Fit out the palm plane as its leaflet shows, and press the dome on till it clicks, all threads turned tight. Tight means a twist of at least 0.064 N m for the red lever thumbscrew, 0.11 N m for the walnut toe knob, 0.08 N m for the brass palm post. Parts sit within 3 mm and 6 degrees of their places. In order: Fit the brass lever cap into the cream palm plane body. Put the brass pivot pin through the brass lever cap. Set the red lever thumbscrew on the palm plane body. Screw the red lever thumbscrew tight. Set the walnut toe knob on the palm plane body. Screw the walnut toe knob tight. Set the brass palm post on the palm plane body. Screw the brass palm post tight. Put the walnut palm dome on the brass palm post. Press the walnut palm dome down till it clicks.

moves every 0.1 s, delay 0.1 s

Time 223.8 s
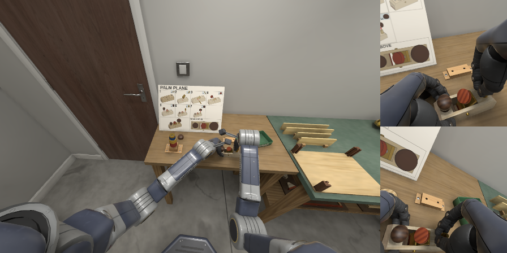C543 R563637357500600501544499590004t517538624i524550623m508563626r490541558l478540552e544626267 L544645358553585498496501400032t516477624i524431625m507430625r490457556l478458551e455623285 E506543

R501500497500467500500t498491500i500510501m499505500r500500502l501499503
R501500497500460500500t497491500i500511502m499501500l501499504
R500500498500458500500t498494500i500509502m499498500r500499506l500500503
R499499498500458500500t499498500i500505501l500500502
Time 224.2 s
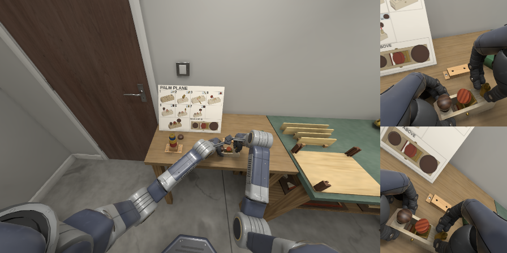C543 R564637357500600500497500600020t515529624i524561625m507567626r490541560l479539555e549625269 L544645358553585499496501400032t516477624i524431625m506431625r490457556l478458551e455623285 E506543

R499499497500459500500r500500504l500500502
R500499498500459500500r500500502
R500499498501462500500r500500502l501500502
R500499498501477501500
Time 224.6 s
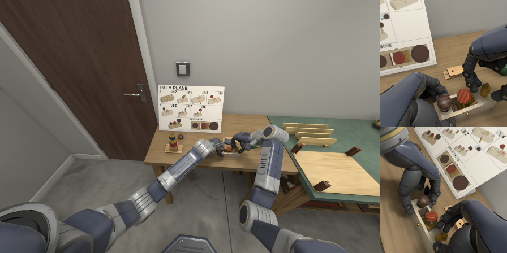C543 R564637356500600500439500579021t515528624i524564625m507565626r490540565l478539558e556621277 L544645358553585499496501400032t516477624i524431625m506431625r490457556l478458551e455623285 E506543

R499499499500492501500l500500502
R499499499l500500501
hold
Rt500503500i500496500m500495499
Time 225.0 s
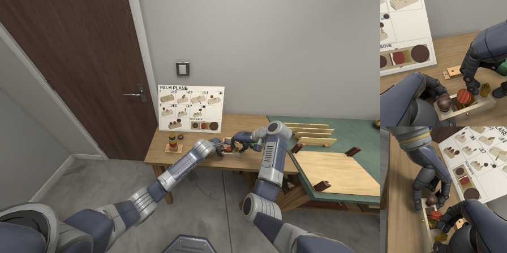C543 R564637356499600500428499570021t515528624i524564625m507565626r490540566l479539559e557620278 L544645358553585499496501400032t516477624i524431625m506431625r490457556l478458551e455623285 E506543

Rt500504500
R498500500t500504500i500495500m500495500
Rt500504500i500495500m499500500
Rt500503500i500495500m500501500
